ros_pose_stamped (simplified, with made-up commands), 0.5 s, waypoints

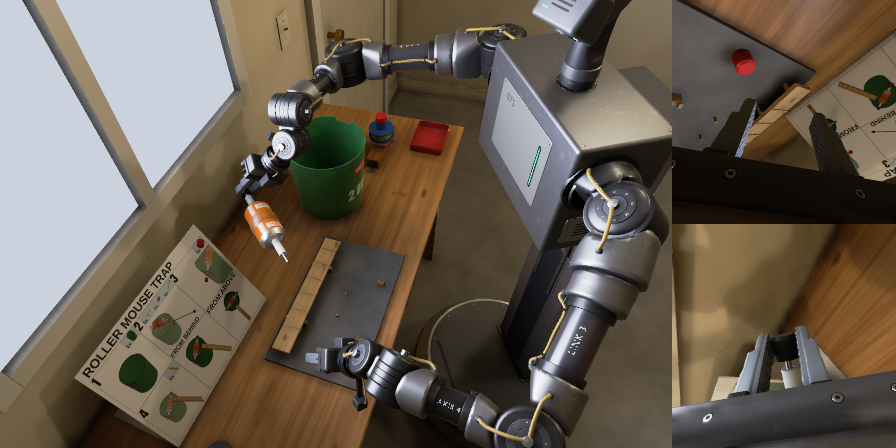R 725 -234 254, 69 -12 -72, -72 -26 -64, 25. L 598 206 120, 47 -49 -74, 86 5 51, 55. Base. Camera 571 702 1158, -5 -65 -76, -98 16 -7
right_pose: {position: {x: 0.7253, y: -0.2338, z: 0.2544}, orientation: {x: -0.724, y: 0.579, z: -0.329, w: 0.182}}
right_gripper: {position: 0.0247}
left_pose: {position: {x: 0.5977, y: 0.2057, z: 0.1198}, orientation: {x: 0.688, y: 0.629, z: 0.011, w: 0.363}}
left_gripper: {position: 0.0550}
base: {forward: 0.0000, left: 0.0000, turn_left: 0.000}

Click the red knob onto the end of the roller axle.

right_pose: {position: {x: 0.7253, y: -0.2340, z: 0.2547}, orientation: {x: -0.723, y: 0.579, z: -0.328, w: 0.183}}
right_gripper: {position: 0.0000}
left_pose: {position: {x: 0.5948, y: 0.2269, z: 0.0947}, orientation: {x: 0.685, y: 0.665, z: -0.141, w: 0.262}}
